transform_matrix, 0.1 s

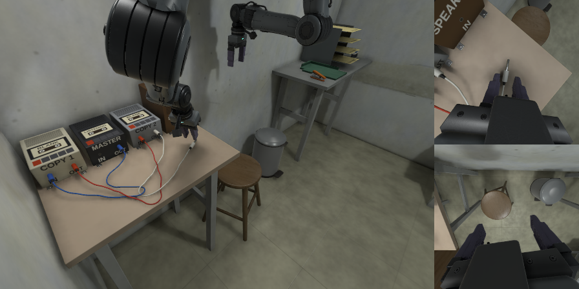R 302 -319 219, 0 0 -100, 0 -100 0, 94. L 215 147 66, 10 -35 -93, -96 -27 0, 28. Base. Camera -238 646 533, 44 -66 -61, -82 -57 3
right matrix: 1.000 0.000 0.000 0.302 0.000 -1.000 0.000 -0.319 0.000 0.000 -1.000 0.219; gripper: 0.094
left matrix: 0.256 -0.962 0.096 0.215 -0.898 -0.273 -0.345 0.147 0.358 0.002 -0.934 0.066; gripper: 0.028
base: 0.000 0.000 0.000

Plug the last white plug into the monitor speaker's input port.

left matrix: 0.257 -0.962 0.096 0.215 -0.898 -0.275 -0.344 0.147 0.357 0.002 -0.934 0.061
